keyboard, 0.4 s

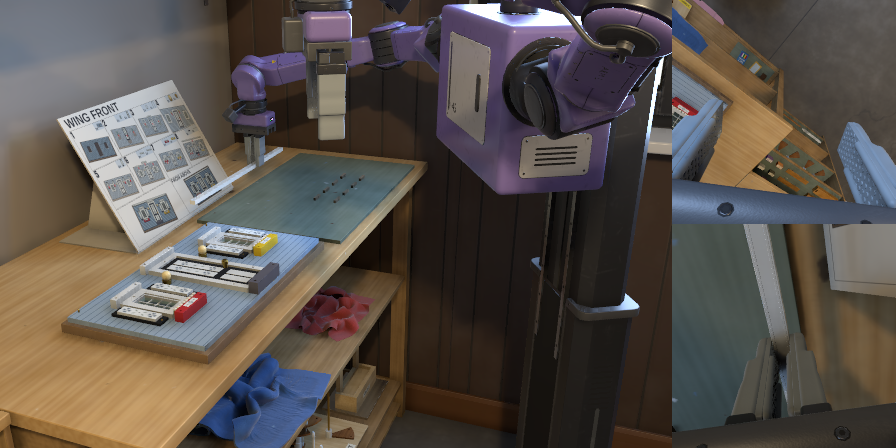R -202 526 1744, 0 100 1, -93 0 37, 12. L -14 204 847, 0 100 0, 15 0 -99, 94. Base. Camera 600, 0 37 93, 100 1 0

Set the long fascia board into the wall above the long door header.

R> a24 r1 s90 x12
